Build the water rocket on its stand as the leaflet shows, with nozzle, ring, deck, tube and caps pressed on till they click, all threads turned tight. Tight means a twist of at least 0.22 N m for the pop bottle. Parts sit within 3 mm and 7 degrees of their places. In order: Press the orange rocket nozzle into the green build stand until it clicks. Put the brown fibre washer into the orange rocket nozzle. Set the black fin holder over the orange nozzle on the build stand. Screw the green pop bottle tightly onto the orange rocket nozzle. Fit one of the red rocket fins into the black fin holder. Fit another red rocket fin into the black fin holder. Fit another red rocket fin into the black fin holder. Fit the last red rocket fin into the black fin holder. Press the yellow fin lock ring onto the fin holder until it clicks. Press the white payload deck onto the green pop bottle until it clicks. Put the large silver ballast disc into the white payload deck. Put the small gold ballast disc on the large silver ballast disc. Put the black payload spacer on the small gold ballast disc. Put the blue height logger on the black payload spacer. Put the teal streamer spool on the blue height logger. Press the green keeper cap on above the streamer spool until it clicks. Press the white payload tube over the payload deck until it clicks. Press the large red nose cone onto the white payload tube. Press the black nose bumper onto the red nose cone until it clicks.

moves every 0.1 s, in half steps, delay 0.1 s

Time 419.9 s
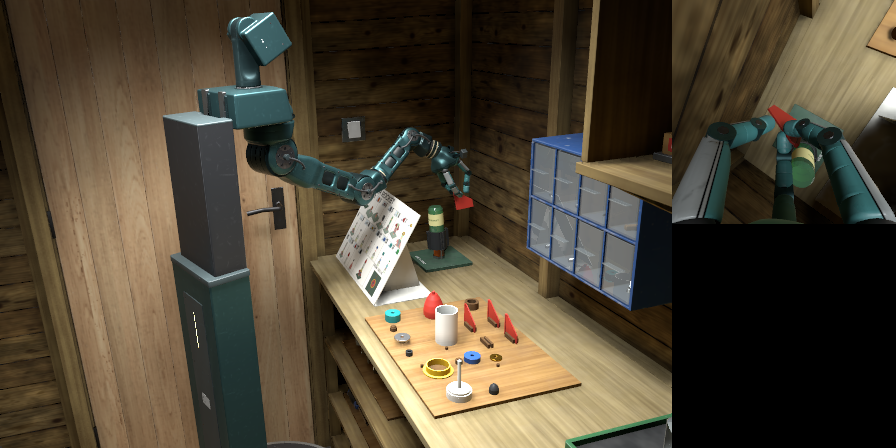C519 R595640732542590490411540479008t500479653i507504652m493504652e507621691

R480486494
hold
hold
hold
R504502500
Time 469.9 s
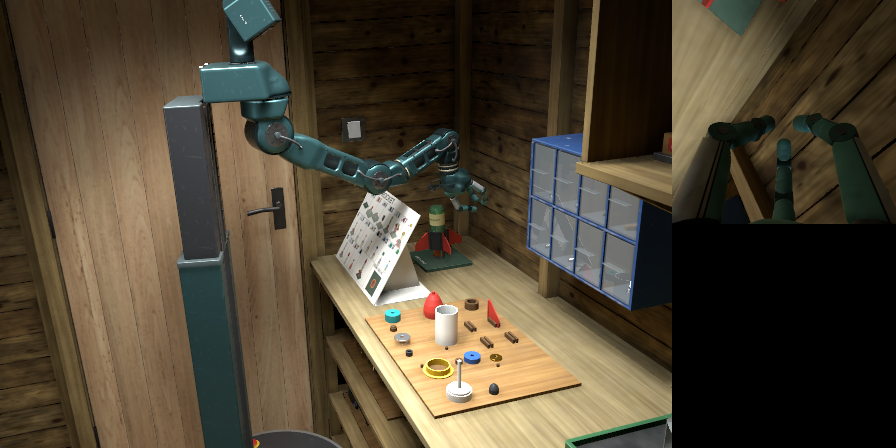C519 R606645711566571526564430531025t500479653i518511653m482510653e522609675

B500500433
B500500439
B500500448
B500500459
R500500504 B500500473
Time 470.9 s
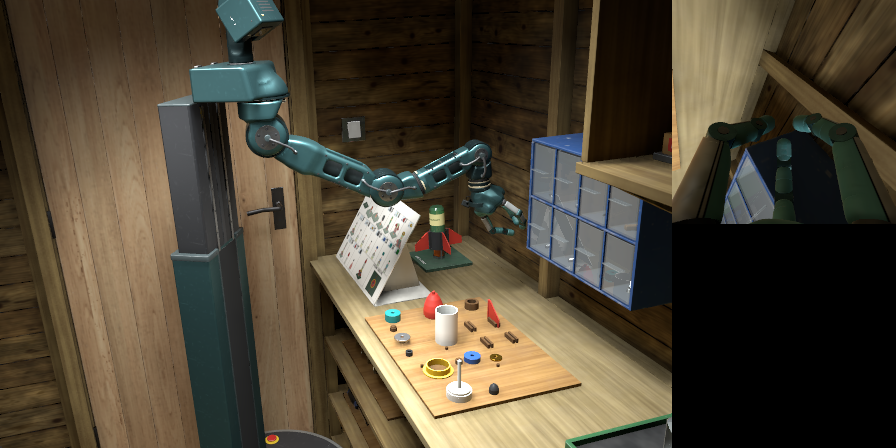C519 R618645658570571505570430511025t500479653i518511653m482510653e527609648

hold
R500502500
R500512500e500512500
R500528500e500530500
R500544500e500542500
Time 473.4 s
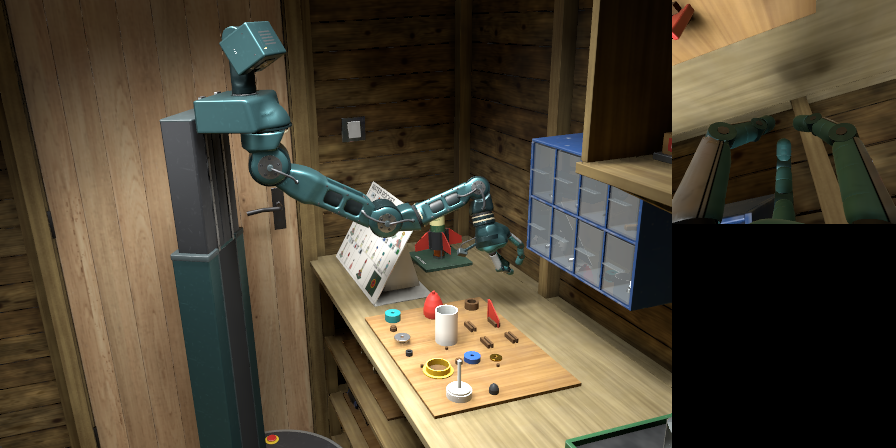C519 R613672650551584517534462586025t500479653i518511653m482510653e526631647

R449522432444434542500
R449514430448442544500
R455510434455454541500
R468514453468468529500
R480520472481482517500
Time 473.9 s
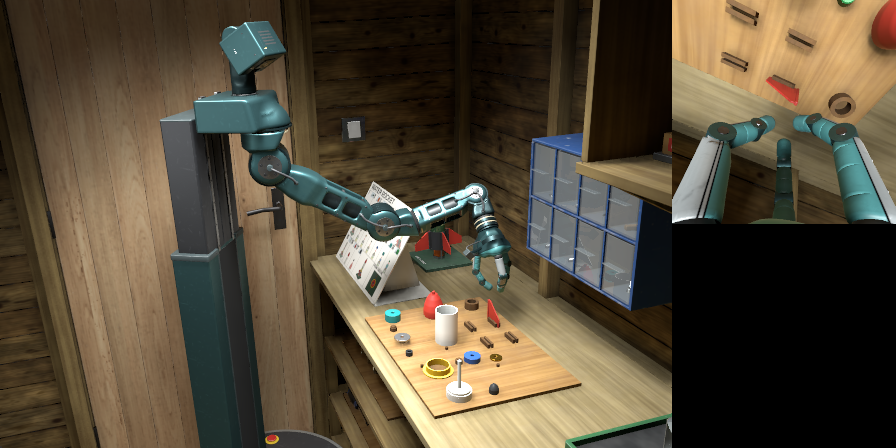C519 R599677630512599490482512598025t500479653i518511653m482510653e524633646

R491516489491492507500
R498506498
hold
hold
R500520500
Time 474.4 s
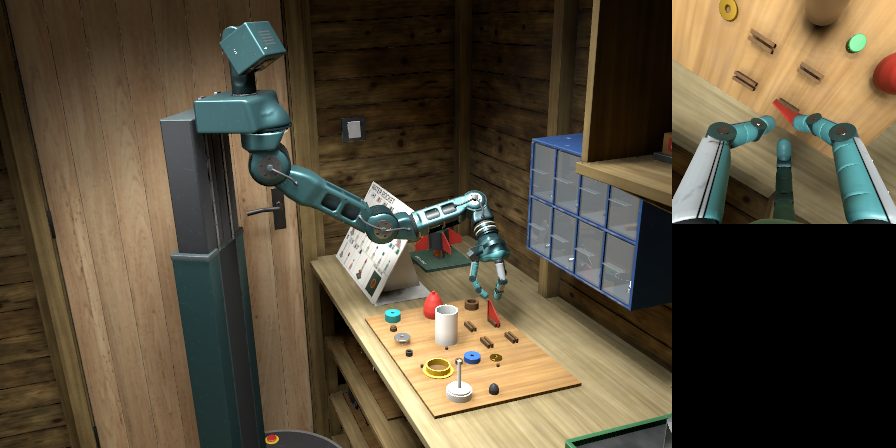C519 R596680627505598482473519594025t500479653i518511653m482510653e523635646

R500540500500502500500
R498544500
R500532500
R500518500
hold
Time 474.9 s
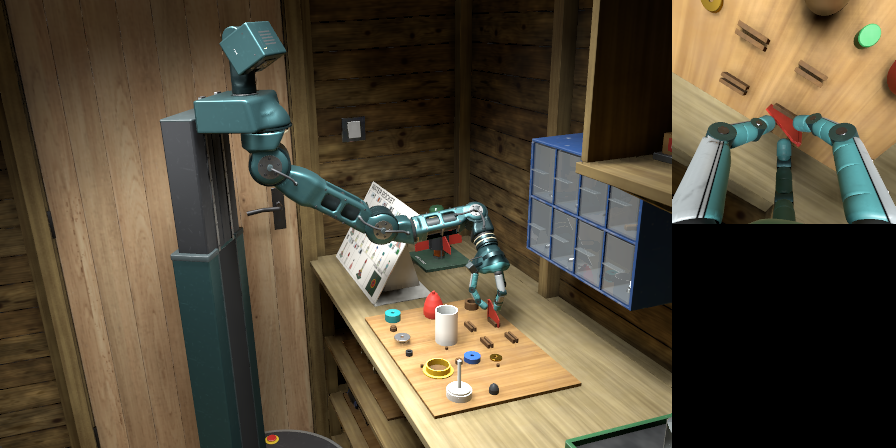C519 R596689626505598482474519595025t500479653i518511653m482510653e523635646

R500500500
hold
Ri494497501m506497501
Ri493496500m506496500
Ri492496499m507496499
Ri490494497m509495497
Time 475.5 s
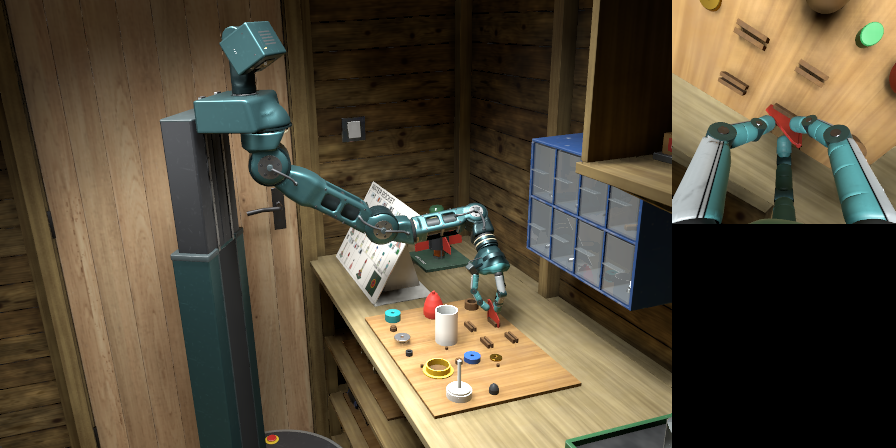C519 R596689627505598482474519595018t500479653i513508653m487508653e523635646

Ri492495497m509495497
hold
Ri493496496m509495496
Ri489494494m510494495
Ri488493492m511494493
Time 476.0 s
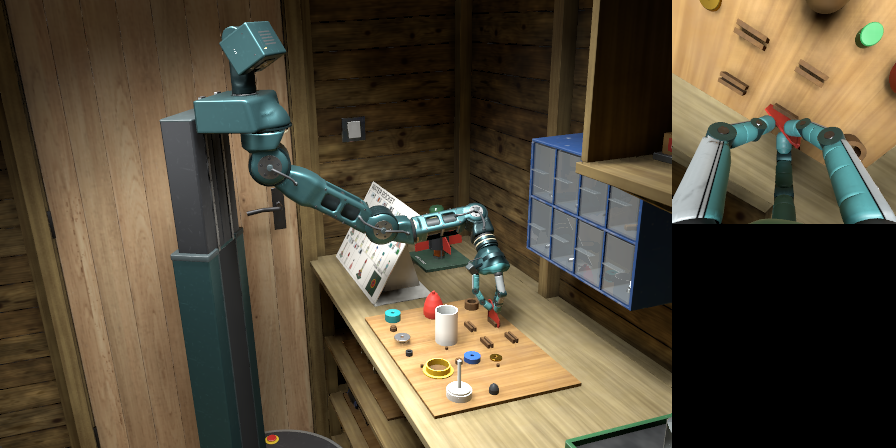C519 R596689626505598482474519595009t500479652i508505652m493504652e523635646

Rm512493492
Ri488493492
hold
hold
R500482500500502500500
R500466498502506498500
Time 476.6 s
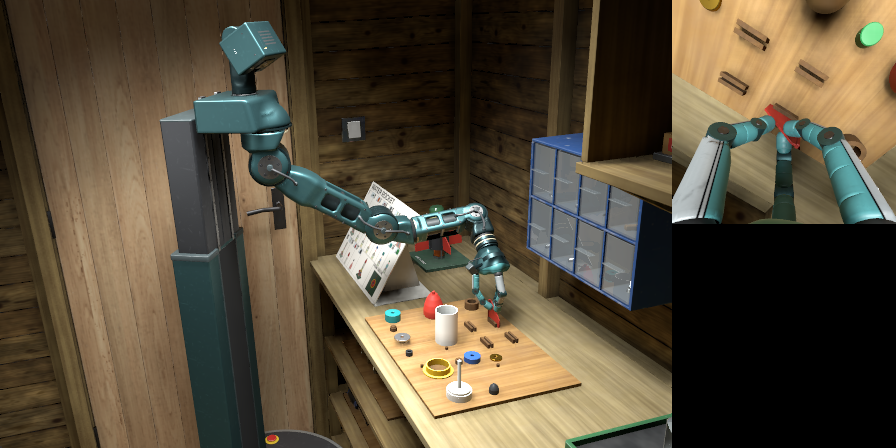C519 R596689626505598482474519595008t500479652i507504652m493504652e523635646

R501468490508522497500
R500482480514544495500
R497490468519566491500
R493492457519584487500
R494488453517592485500
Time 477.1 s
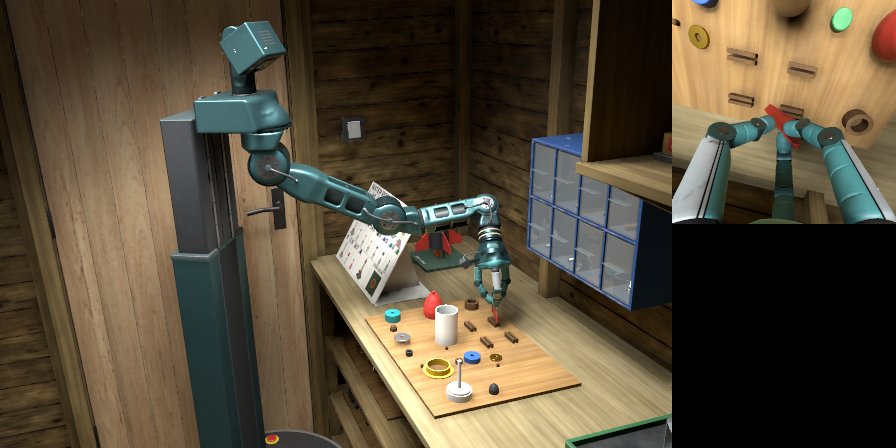C519 R596683622506599491514508599008t500479652i507504652m493504652e528627642

R496484452516596481500
R498478450514596479500
R500474450514596479500
R502470452514596479500
R504468454516596481500
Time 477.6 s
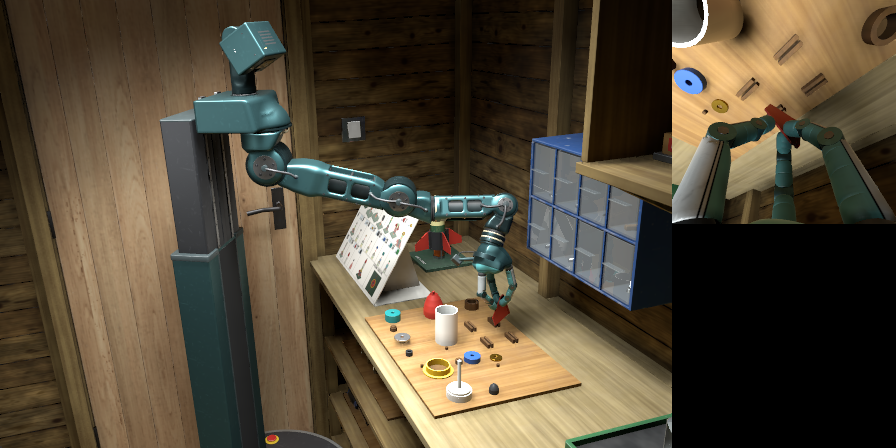C519 R596677608519598495586486549008t500479652i507504652m493504652e535611629

R506466456518596481500e508436446
R507460458517596483500e502440448
R505458462521594488500e494462453
R505456466523592490500e494474451
R503452468525594494500e490480451
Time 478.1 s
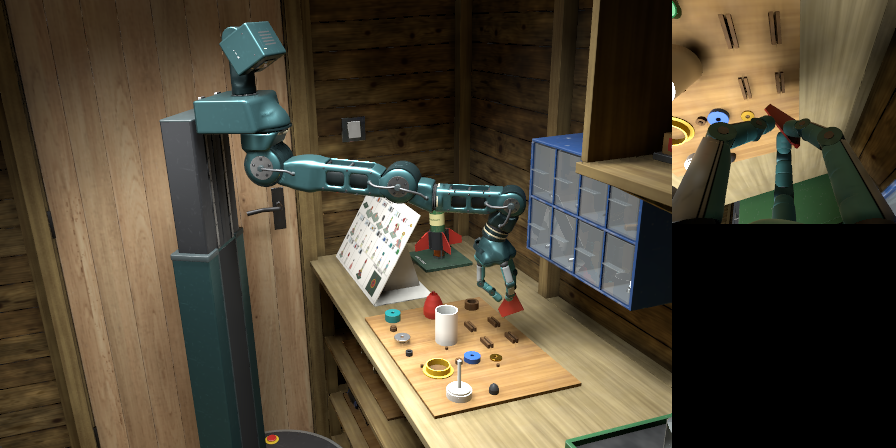C519 R597667597526596490587472459008t500479652i507504652m493504652e535597615

R499450468528594498500e488472451
R497446468530592502500e484482455
R493442467530592506500e484506453
R491440467531590511500e477514460
R491440467531592513500e477512458
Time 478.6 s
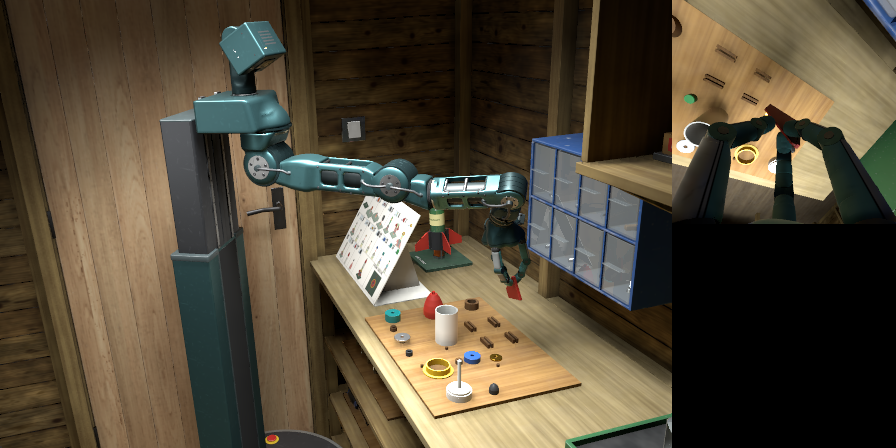C519 R597652588517598495521492403008t500479652i507504652m493504652e531593603

R495442467529590510500
R498446470525584508500
R498458478521566508500
R499470486516544505500
R500486494508524503500
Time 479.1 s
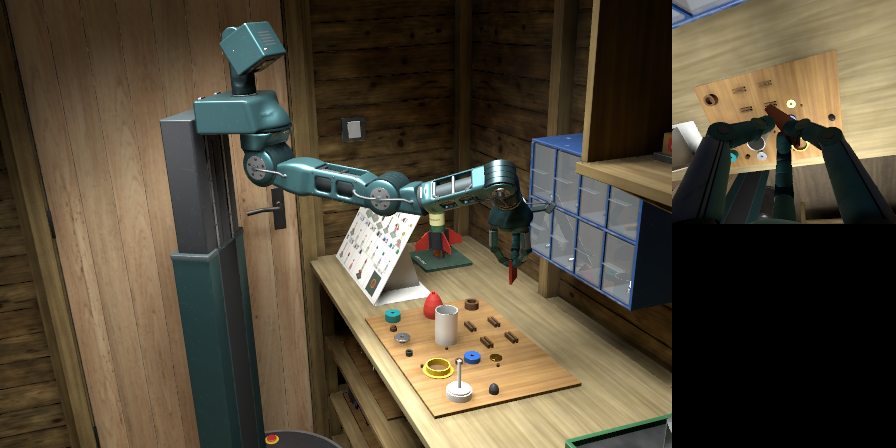C519 R595638581510599510450514414008t500479652i507504651m493504652e526598594

hold
R500500500
R500500500
hold
B495500502
B485500507
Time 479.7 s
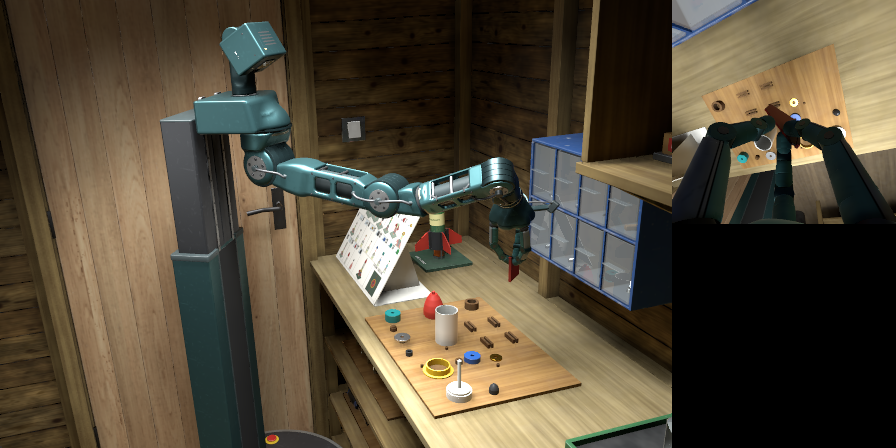C519 R595637581510599511444515418008t500479652i507504652m493504652e525599593

B473500514
B462499520
B453499525
R494494504 B445499528
R498498502 B440498530
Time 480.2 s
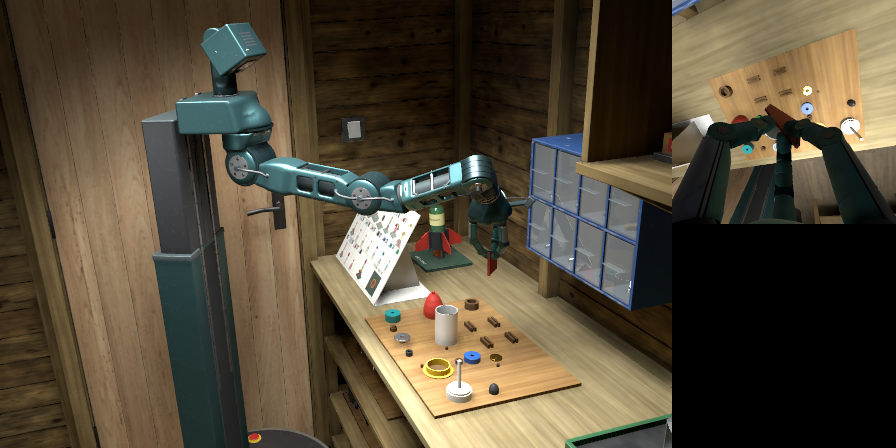C519 R583637594509599512449515415008t500479652i507504652m493504652e512599602

B437498533
B436498532
B438498530
B443498528
B449499525
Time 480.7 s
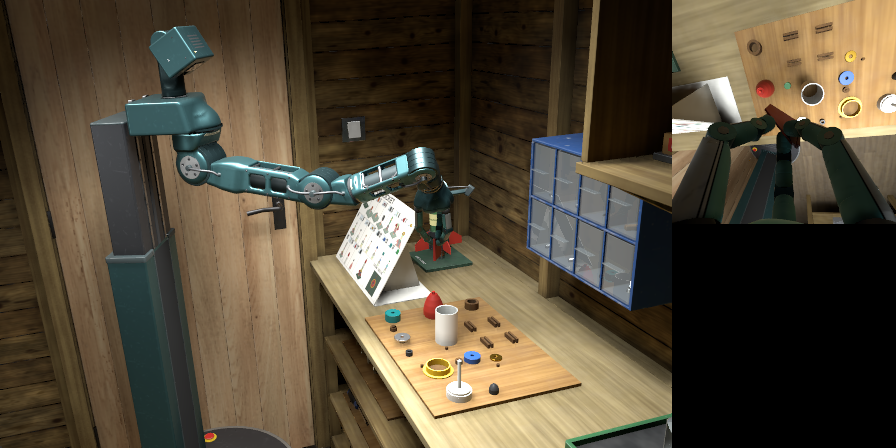C519 R554636620508599513460515410008t500479652i507504652m493504652e483599619

B457499521
B467499517
R504504498 B478499511
R506504498 B490500504
B503500505
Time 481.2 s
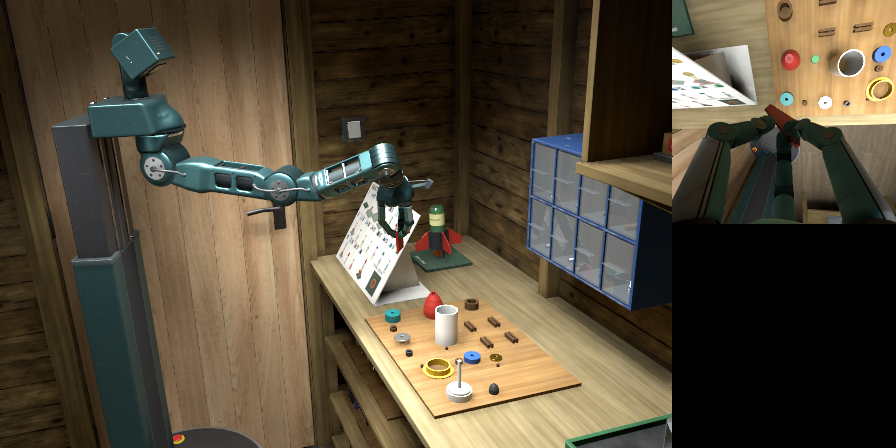C519 R534636633507599513467515407008t500479652i507504651m493504652e464599628

B516500514
B529500528
R508504505 B540501540
B549502550
R506504506 B556503555
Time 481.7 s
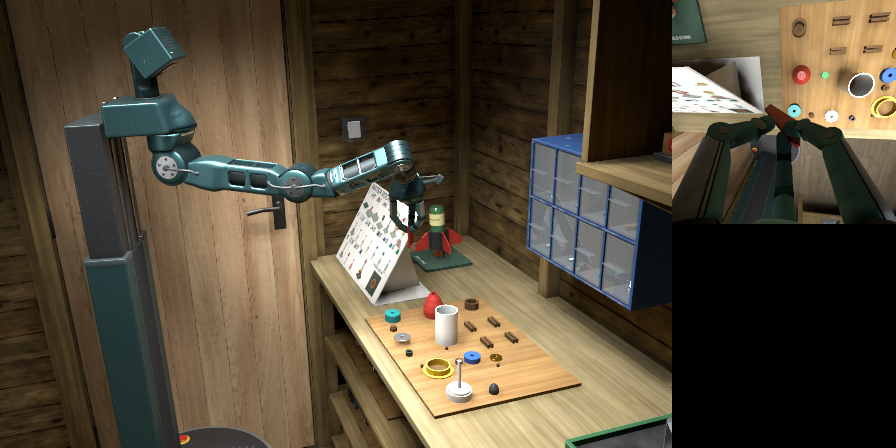C519 R546636645506599514473515405008t500479652i507504651m493504652e476599635

R502502504 B561503558
B563503560
B562504559
B558503556
B552503549
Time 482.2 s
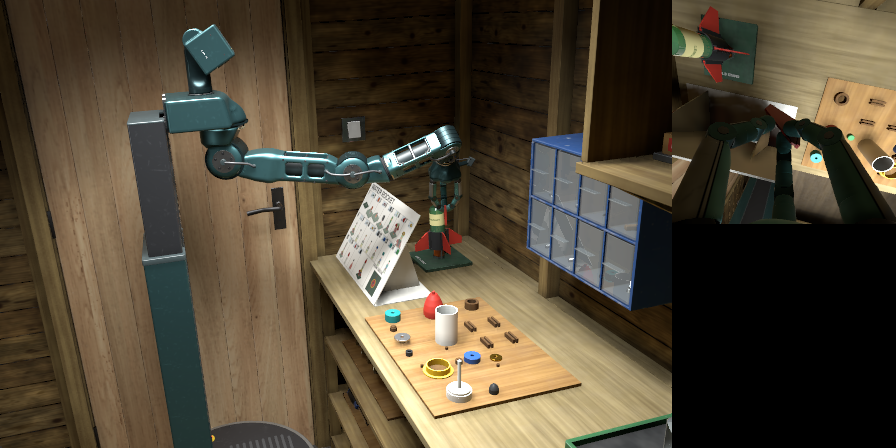C519 R576637690503599515495515401008t500479652i507504651m493504652e510599664

B544502541
B533502531
R496496496 B521501519
R494496494 B509501508
R495494492
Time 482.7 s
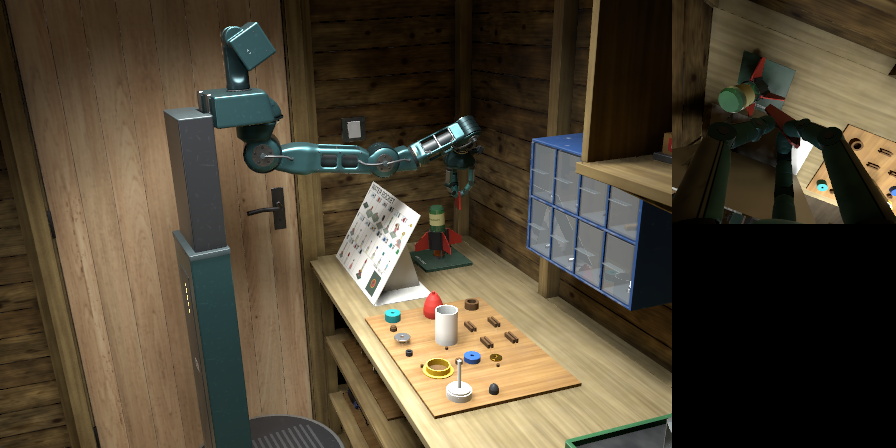C519 R591637723500599515510515402008t500479652i507504651m493504652e528599687

hold
hold
hold
hold
R494500520500496500500 B500500500
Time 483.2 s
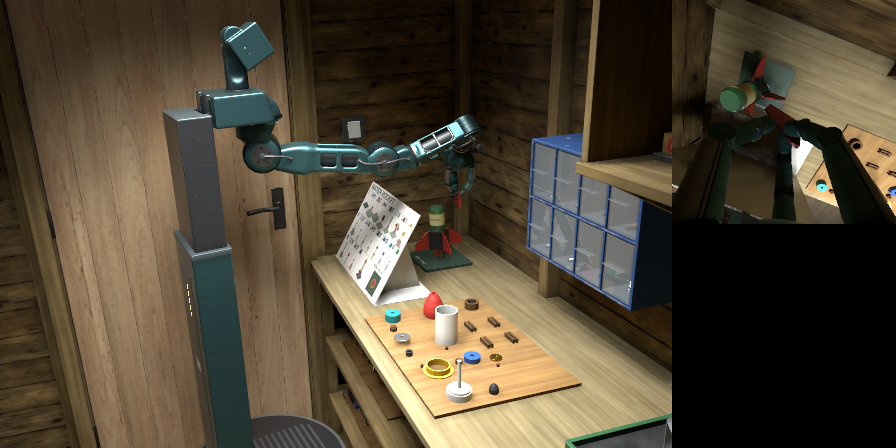C519 R590636722501599515510515402008t500479652i507504651m493504652e528599687

R485498539500494500500
R475498564500490500500
R469500582500486500500
R465500589500484500500
R465500583500484500500
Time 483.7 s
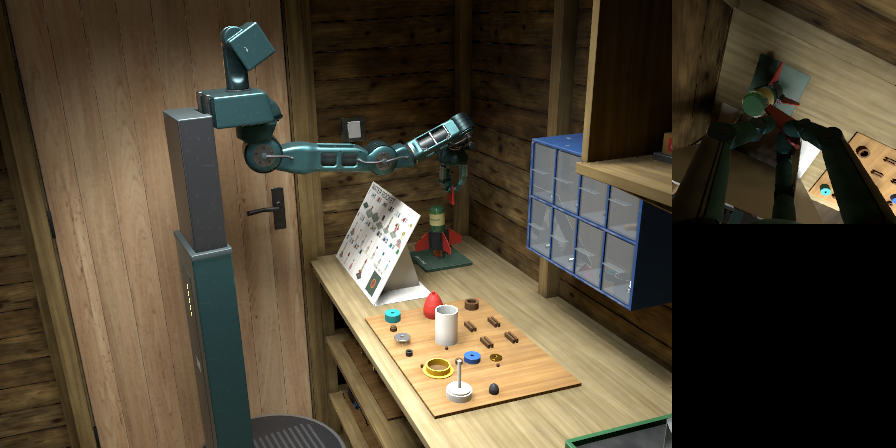C519 R585636735499599515517515403008t500479652i507504651m493504652e527599694

R471498562500488500500
R479498538502492500500
R491498517
R498500506
hold
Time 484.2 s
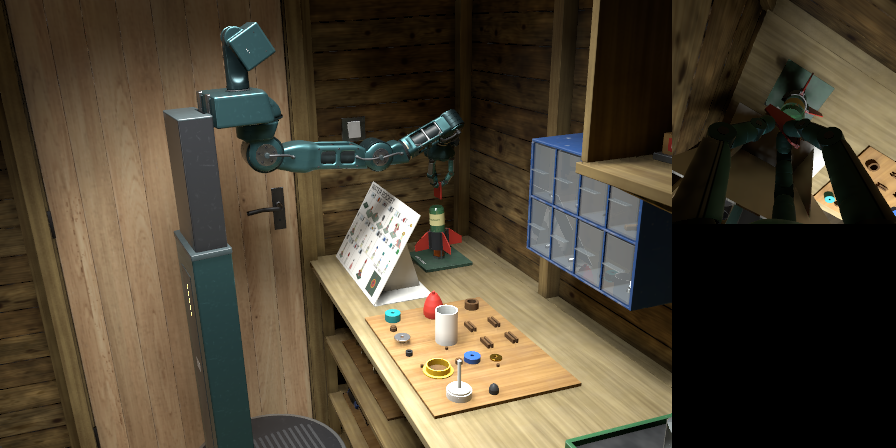C519 R579636750498599515527515405008t500479652i507504651m493504652e524599703

hold
hold
B503500500
B506500500
B505500500
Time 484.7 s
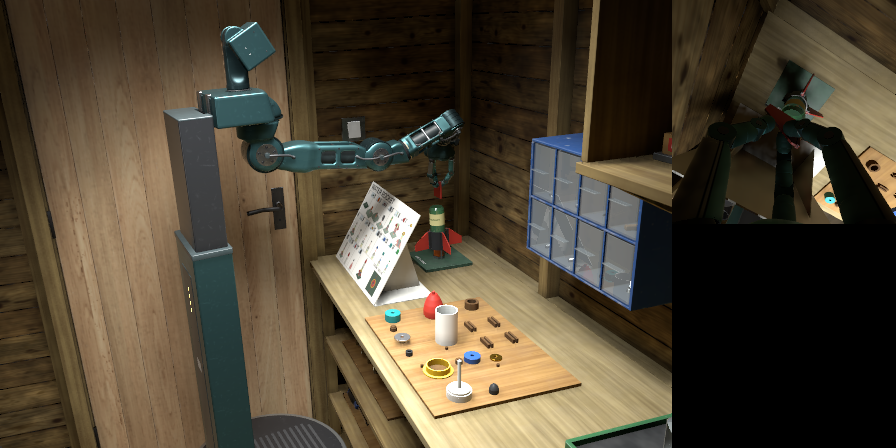C519 R579636750498599516527516405008t500479652i507504651m493504652e525599703

B502500492
B500500476
R498496494 B500500459
B500500451
B500500453
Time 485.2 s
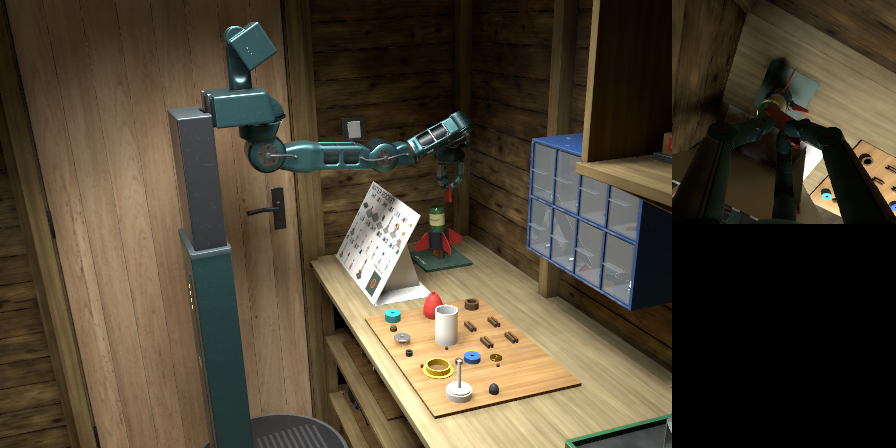C519 R587636737499599516518515403008t500479652i507504651m493504652e528599697

B500500466
B500500485
R495498508498500500500
hold
hold
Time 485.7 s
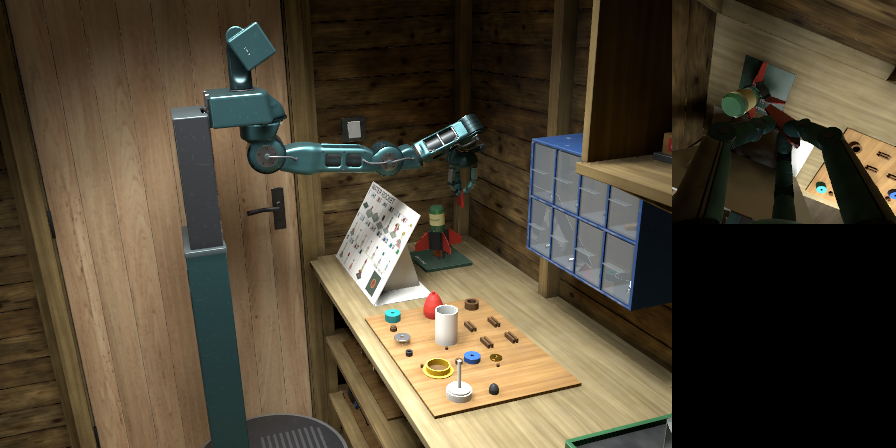C519 R592636724500599515510515402008t500479652i507504651m493504652e531598686

hold
hold
hold
hold
hold
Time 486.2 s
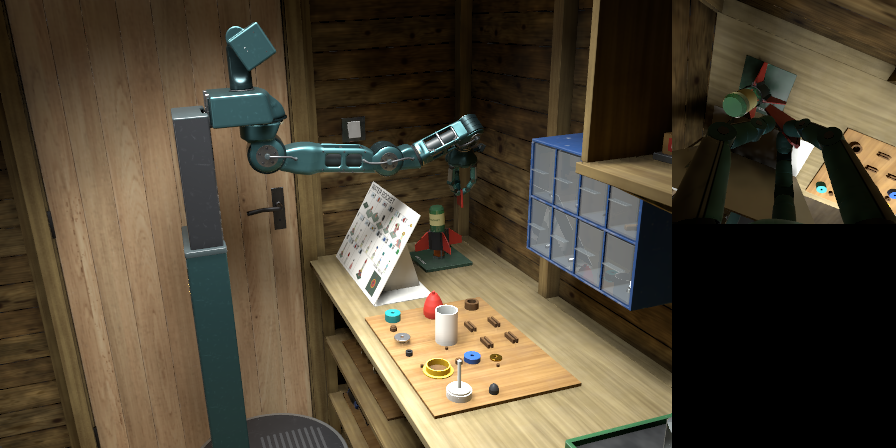C519 R592636724500599515510515402008t500479652i507504651m493504652e531598687

R500510500e500510500
R500526500e500526500
R500538500e500538500
R500536500e500538500
R500526500e500528500
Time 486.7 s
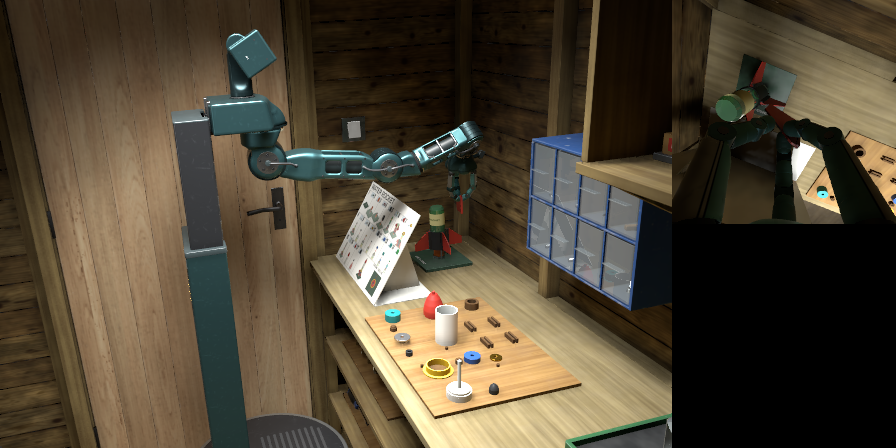C519 R592642724500599515510515402008t500479652i507504651m493504652e531604687

hold
hold
hold
hold
hold
R502478502
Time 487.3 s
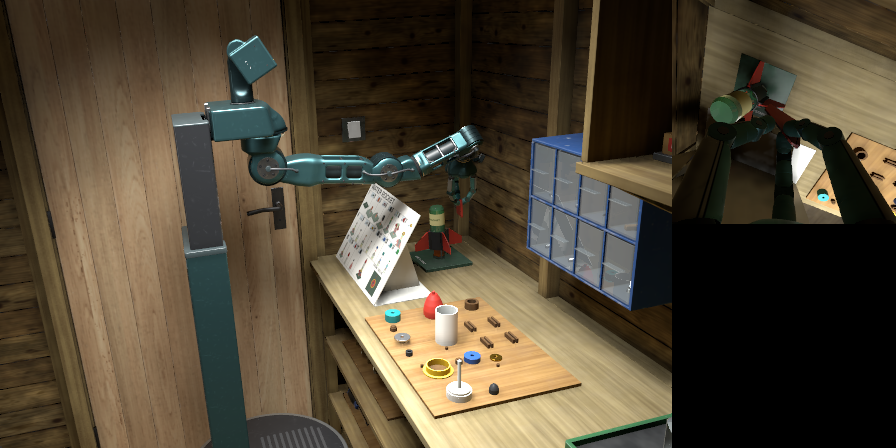C519 R592644724500599515510515402008t500479652i507504651m493504652e531607687

R502452504
R495430512502502502500
R488426523502504502500
R479450540504506504500
R467484556506506506500
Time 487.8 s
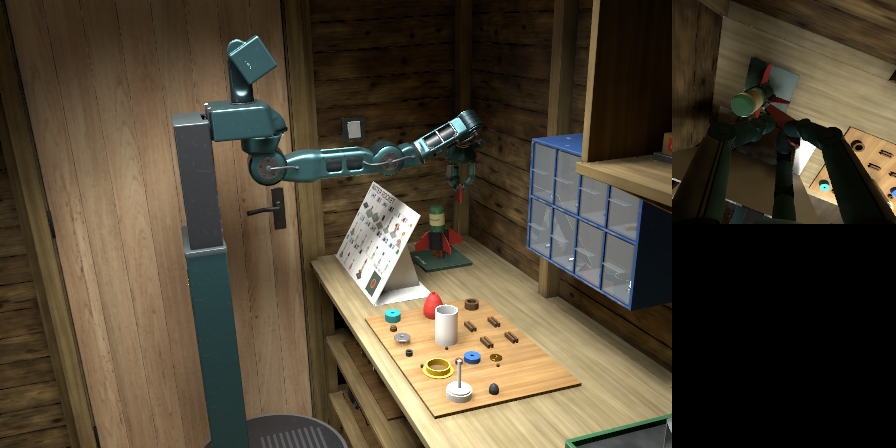C519 R591631727500599516509516402008t500479652i507504651m493504652e531598688

R452518572507506509500
R435538581509506511500
R425546582511502509500
R424548574512496505500
R445552560506484496500
